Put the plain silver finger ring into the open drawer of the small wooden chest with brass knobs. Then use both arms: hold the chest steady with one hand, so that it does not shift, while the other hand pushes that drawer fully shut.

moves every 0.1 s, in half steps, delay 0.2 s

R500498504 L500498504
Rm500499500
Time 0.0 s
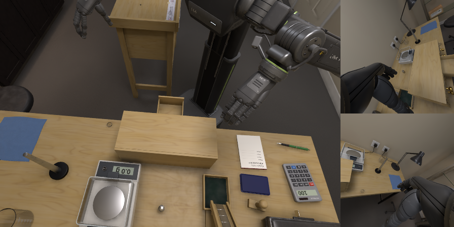C560 R444595387500600500424500435081t513490603i518589604m503590605r489590602l476588586e457544478 L551605320500600500576500565080t513510603i518411604m503410605r489410602l476412586e636591351

Ri498500500m500484499r500491501l500498501
Ri496500500m500463488r500464495l502480506
Ri496500500m501452468r502446473l505455497
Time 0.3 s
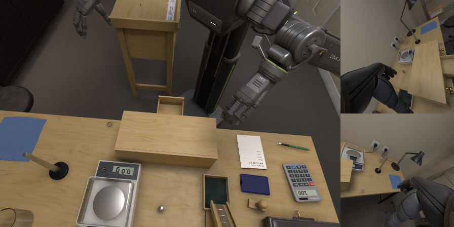C560 R444595387500600500424500435081t513490603i518589604m503589605r489590602l476588586e457544478 L551605320500600500576500565080t513510603i518411604m503410605r489410602l476412586e636591351

Ri497500500m502463463r502455456l506448474
Rm502483472l504465460
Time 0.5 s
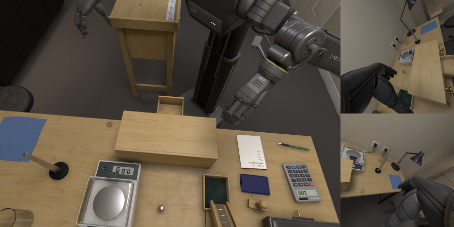C560 R444595387500600500424500435069t513490603i514589604m504554594r489555597l478568591e457544478 L551605320500600500576500565080t513510603i518411604m503410605r489410602l476412586e636591351

hold
Rm500498494l500499486
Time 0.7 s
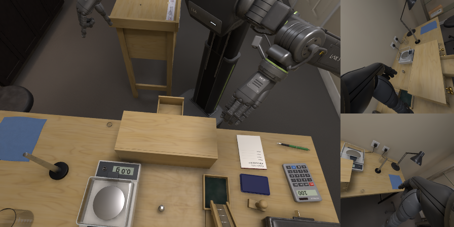C560 R444595387500600500424500435061t513490603i513589604m505539573r491534570l481536575e457544478 L551605320500600500576500565080t513510603i518411604m503410605r489410602l476412586e636591351

Rm500500496r500500498l501500498
R501504502r500500498l501500498 L501502502
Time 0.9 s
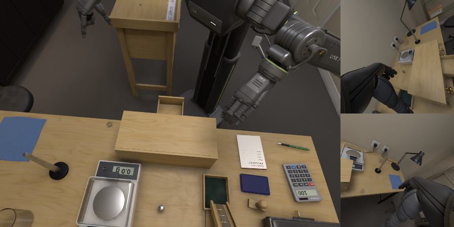C560 R444595387500600500424500435061t513489603i513589604m505537566r491533559l482532552e457544478 L551605320500600500576500565080t513510603i518411604m503410605r489410602l476412586e636591351

R501514502l500501498e499516498 L501512502e499514498
R500530504m500500499r500500498e499532498 L501528502e499530498
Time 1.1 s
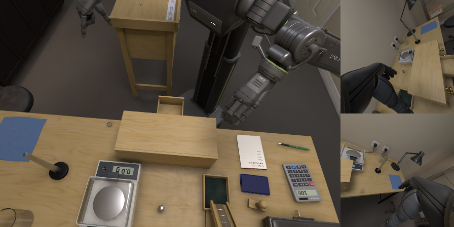C560 R444595387500600500424500435061t513489603i513589604m505537564r491533559l482532553e457544478 L551605320500600500576500565080t513510603i518411604m503410605r489410602l476412586e636591351

R500546504e499546498 L500544504e499544498
R500560504e497554499 L500558504e501552502
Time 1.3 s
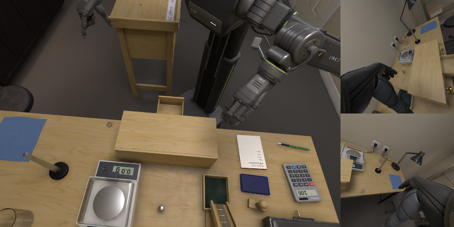C560 R444596387500600500424500435061t513489603i513589604m505537563r491533558l482533551e457544478 L551606320500600500576500565080t513510603i518411604m503410605r489410602l476412586e636591351

R500558504r500500499e498556496 L500558504e501552502
R502558504e499556498 L500558504e500554500
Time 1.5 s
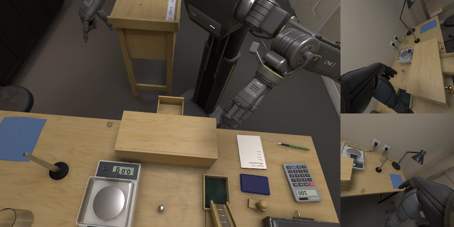C560 R444601387500600500424500435061t513489603i513589604m505537562r491533557l482533550e456548478 L551611320500600500576500565080t513510603i518411604m503410605r489410602l476412586e636595351

R502554504r500501499e499556498 L500554504e499554498
R502552504e499554498 L502552504e499554498
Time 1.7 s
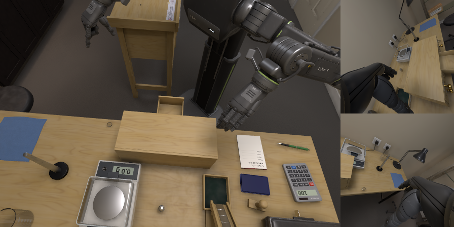C560 R444606387500600500424500435061t513489603i513589604m505537562r491533556l482533550e456552478 L551616320500600500576500565080t513510603i518411604m503410605r489410602l476412586e636600352

R499550503e499554498 L501550502e499550498
R499552503e499554498 L501550502e499550498
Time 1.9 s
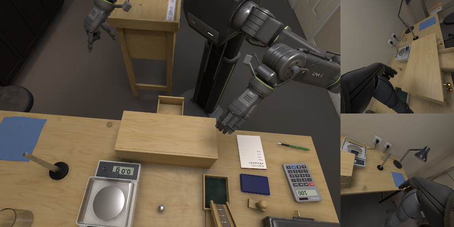C560 R444612387500600500424500435061t513489603i513589604m505537562r491534556l482533550e456559478 L551622320500600500576500565080t513510603i518411604m503410605r489410602l476412586e636607352

R499552503e499554498 L499552503e499552498
R500550504e499552498 L500548504e499550498
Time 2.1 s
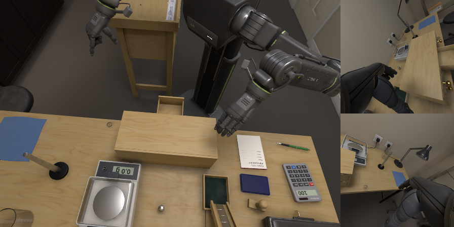C560 R444616387500600500424500435061t513489603i513589604m505537562r491534556l482533550e456564478 L551626320500600500576500565080t513510603i518411604m503410605r489410602l476412586e636611352

R502548504e499550498 L500548504e499550498
R502544504e502548499 L500544504e499546498
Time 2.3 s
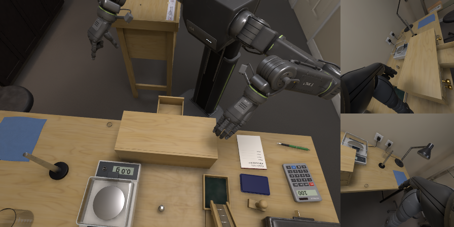C560 R444621387500600500424500435061t513489603i513589604m505537562r491534556l482533550e456568478 L551631320500600500576500565080t513510603i518411604m503410605r489410602l476412586e636615352

R502534504e504546500 L499534503e495546496
R499520503 L499520503
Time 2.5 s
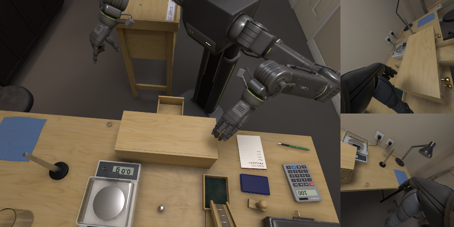C560 R444624387500600500424500435061t513489603i513589604m505537562r491534556l482533550e456570478 L551634320500600500576500565080t513510603i518411604m503410605r489410602l476412586e636618352

hold
hold
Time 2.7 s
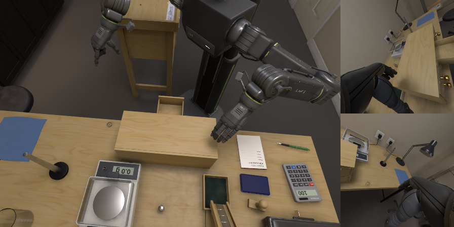C560 R444627387500600500424500435061t513489603i513589604m505537562r491534556l482533550e456574478 L551637320500600500576500565080t513510603i518411604m503410605r489410602l476412586e636621352

L502500504
hold
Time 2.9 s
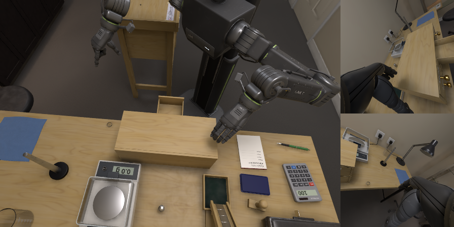C560 R444627387500600500424500435061t513489603i513589604m505537562r491534556l482533550e457576478 L551637320500600500576500565080t513510603i518411604m503410605r489410602l476412586e636623351

hold
hold
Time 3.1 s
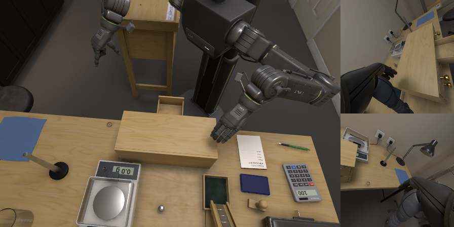C560 R444627387500600500424500435061t513489603i513589604m505537562r491534556l482533550e457576478 L551637320500600500576500565080t513510603i518411604m503410605r489410602l476412586e636623351

R496510480500496500500t500505501i500496501
R493520452500492500500t500509500i499491499
R488536422500488500500t500511496i500488495
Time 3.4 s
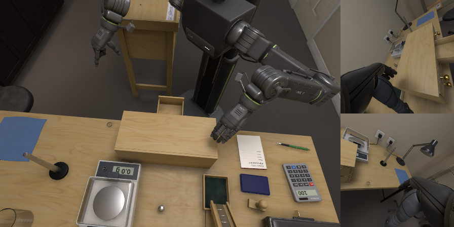C560 R444628387500600500424500435061t513489603i513589604m505537562r491534556l482533550e457576477 L551637320500600500576500565080t513510603i518411604m503410605r489410602l476412586e636623351

R484550405498484501500t500513490i500487488
R484564397498482501500t500512487i500489488
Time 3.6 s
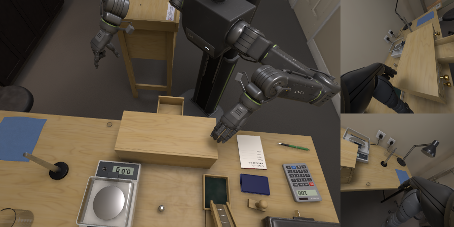C560 R443629382500600501426501433051t513496604i513582605m505537562r491534556l482533550e456579472 L551637320500600500576500565080t513510603i518411604m503410605r489410602l476412586e636623351

R483574398498480501500t500511490i500490492
R484586406498478501500t500506497i500501500e507570410
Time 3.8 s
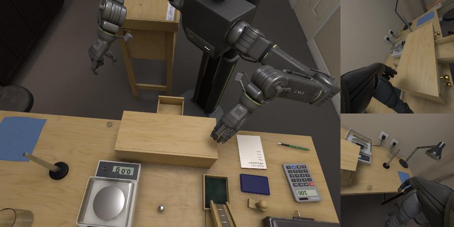C560 R442634373500600501429501430038t513504598i513573597m505537562r491534556l482533550e456583464 L551638320500600500576500565080t513510603i518411604m503410605r489410602l476412586e636623351

R486594413496478502500t500507499i501494498m500500499r500500499l501500499e510578416
R488604422496480502500t500503499i500497499m500499500r501500500e511584426
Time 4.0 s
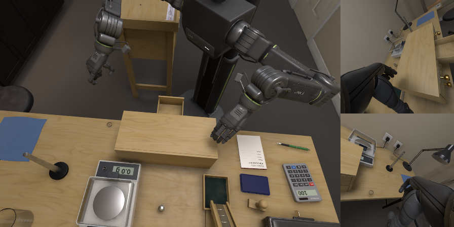C560 R440640365500600501433501426029t513511592i513567592m505537562r491534556l482533550e457589456 L551638320500600500576500565080t513510603i518411604m503410605r489410602l476412586e636623351

R490610433496480502500t500503498i500498498m500500501r501500500e511590431
R492614446498480501500i500498500m500500501r500500501e512592442
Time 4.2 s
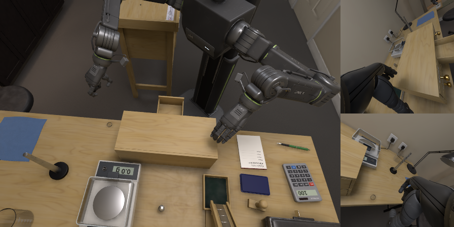C560 R439646359501600501437501422027t513513592i513568593m505537562r491534556l482533550e457592452 L551637320500600500576500565080t513510603i518411604m503410605r489410602l476412586e636623351

R493612456498482501500t501508498i502490497m500500499r499500499e513592452
R495598469496484502500t500499500i500498500m500500499r499500500l500500501e512578462
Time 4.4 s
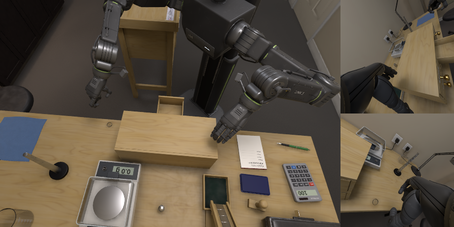C560 R438655353500600501442501419023t513515591i513564591m505536562r492534555l483533550e458599446 L551637320500600500576500565080t513510603i518411604m503410605r489410602l476412586e636624351

R497576481496488502500t501504500i501495499r500500499l499500500e510560472
R500546491t500497501i499504502m500500501r500500501
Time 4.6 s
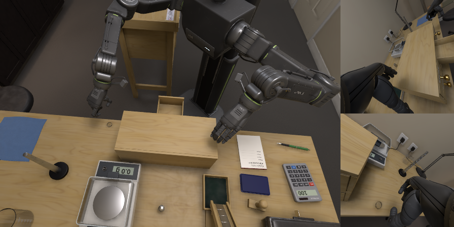C560 R437665348500600501446501416020t513517590i514562591m505537563r492534556l483533550e459607442 L551638320500600500576500565080t513510603i518411604m503410605r489410602l476412586e636624351

hold
Rl501500500
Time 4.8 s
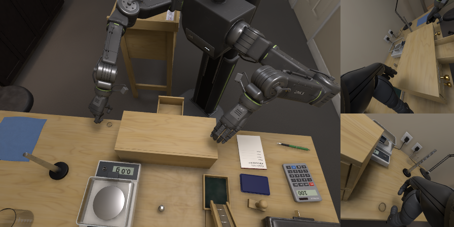C560 R437672346500600501450501414018t513518590i514560591m505536562r491534555l482533550e460612439 L551638320500600500576500565080t513510603i518411604m503410605r489410602l476412586e636623351

hold
hold
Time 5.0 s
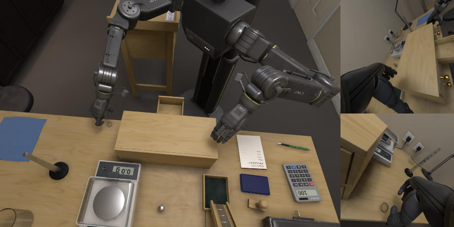C560 R437675345500600500451500413020t514517591i514562592m505536563r492534556l481533550e460614439 L551638320500600500576500565080t513510603i518411604m503410605r489410602l476412586e636624351

Rr500500499
hold
R501496506
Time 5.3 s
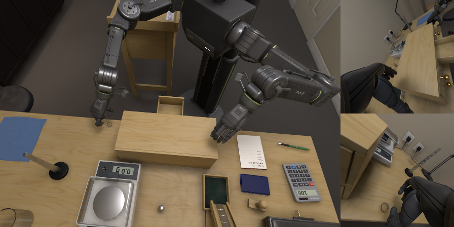C560 R437675345500600500451500413020t513516591i514562592m505536563r492534556l482533550e460614439 L551638320500600500576500565080t513510603i518411604m503410605r489410602l476412586e636624351

hold
hold
hold
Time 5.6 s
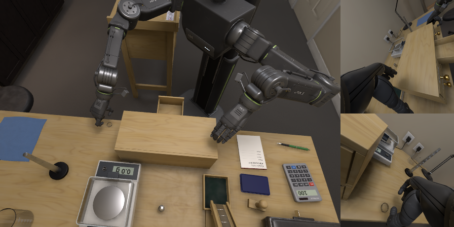C560 R437675345500600500451500413020t513516591i514562592m505536563r492534555l482533550e460614439 L551638320500600500576500565080t513510603i518411604m503410605r489410602l476412586e636624351

hold
R500522504
R498544505499500498500
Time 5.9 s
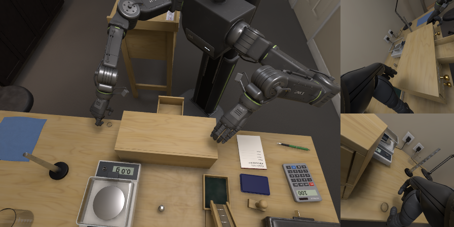C560 R437675346500600500451500413020t513516591i514562592m505536563r492534555l482533550e460614439 L551638320500600500576500565080t513510603i518411604m503410605r489410602l476412586e636624351

R497562506
R496566505
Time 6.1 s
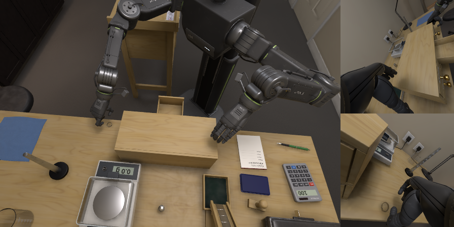C560 R437677346500600500451500413021t513516591i514562592m505536563r492534555l482533550e460614439 L551638320500600500576500565080t513510603i518411604m503410605r489410602l476412586e636624351

R497558504500500500500
R500546504
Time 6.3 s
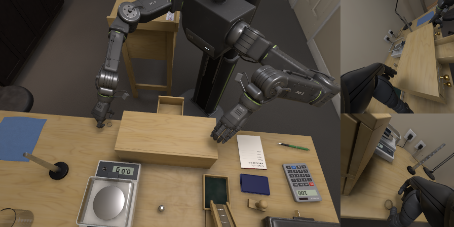C560 R436684346500600500451500413021t513516591i514562592m505536563r492534555l482533550e460620438 L551638320500600500576500565080t513510603i518411604m503410605r489410602l476412586e636624351

R502528504
R500512504
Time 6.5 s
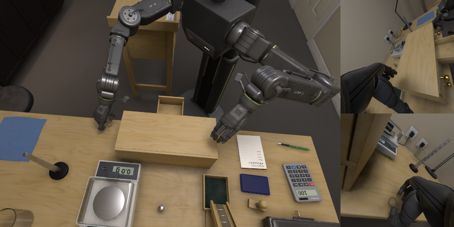C560 R436687346501600500451500413021t513516591i514562592m505536563r492534555l482533550e460621438 L551638320500600500576500565080t513510603i518411604m503410605r489410602l476412586e636624351

hold
Rt500503500i500497500
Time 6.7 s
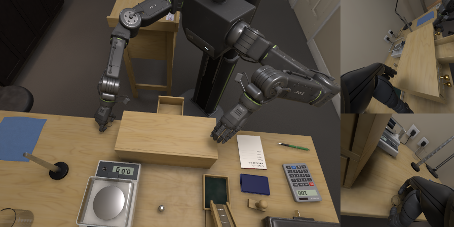C560 R436690346500600500451500413020t513516591i514562591m505536563r492534555l482533550e461623438 L551638320500600500576500565080t513510603i518411604m503410605r489410602l476412586e636624351

Rt501505500i501495500
hold
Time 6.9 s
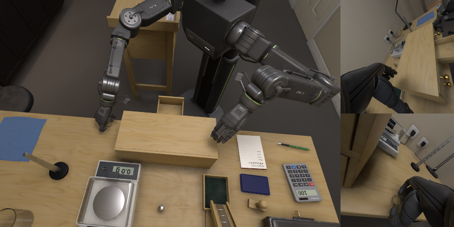C560 R436690346500600500451500413020t513516591i514562591m505536563r492534555l482533550e461624437 L551637320500600500576500565080t513510603i518411604m503410605r489410602l476412586e636624351

Ri501495501
Rt500502500i500496501
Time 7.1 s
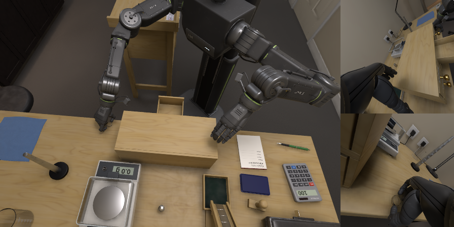C560 R436690346500600500451500413016t514519591i514559591m505536563r492534555l482533550e461624437 L551638320500600500576500565080t513510603i518411604m503410605r489410602l476412586e636624351

Ri500496501
R502502504t500502500i500495500
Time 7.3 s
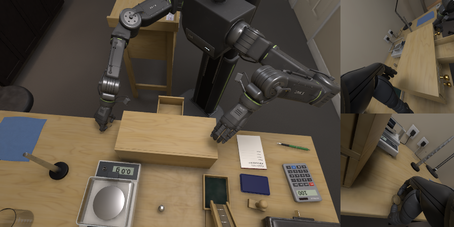C560 R436690346500600500451500413013t514521591i515556591m505536563r492534555l482533550e461624437 L551637320500600500576500565080t513510603i518411604m503410605r489410602l476412586e636624351

Rt500499500i500499500
Rt500503499i500497499m500500499
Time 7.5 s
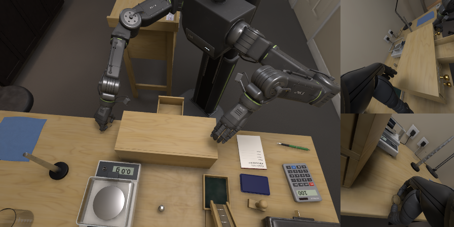C560 R436690346500600500451500413012t514521591i514555591m505536563r492534555l482533550e461624437 L551638320500600500576500565080t513510603i518411604m503410605r489410602l476412586e636624351

Rt501506497i501494497m500500497r500500497l500500498
Rt501509497i501492497
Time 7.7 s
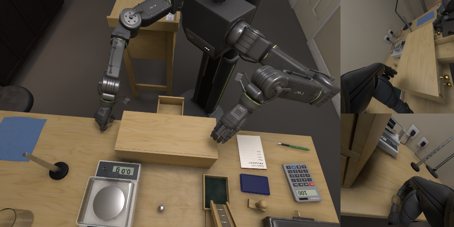C560 R436690346500600500451500413012t514521591i515554591m505536563r492534555l482533550e461624437 L551638320500600500576500565080t513510603i518411604m503410605r489410602l476412586e636624351

Rm500500497
Rt501509497i502491497m500500497r500500498l501500498
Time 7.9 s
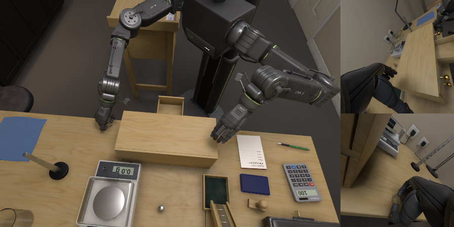C560 R436690346500600500451500413010t514523590i515554591m505536561r492534554l482533549e461624437 L551638320500600500576500565080t513510603i518411604m503410605r489410602l476412586e636624351

Rr500500498
Rm500500497r500500498l501501498
